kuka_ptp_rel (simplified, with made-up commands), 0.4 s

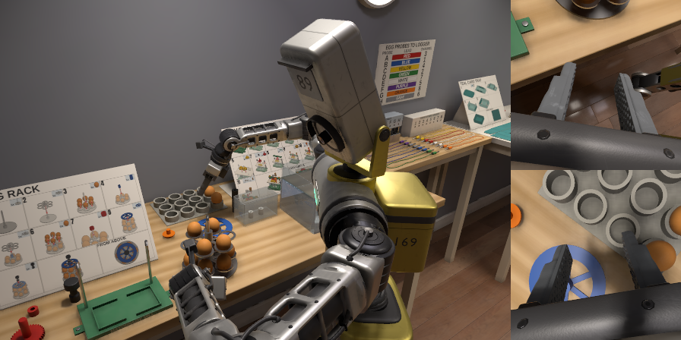R joints 75 87 -81 108 -106 60 31, 458 -442 997, 47 -4 -88, -9 -100 0, 51. L joints 93 57 -110 123 -70 33 -39, 358 65 988, 2 -72 -69, -100 -3 0, 40. Torso joints 458. Base. Camera 198 770 1617, 6 -91 -41, -100 -7 0

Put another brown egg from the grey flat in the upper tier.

R: PTP_REL {A1 -1.78, A2 -0.83, A3 0.34, A4 -7.48, A5 -4.52, A6 1.77, A7 11.70}
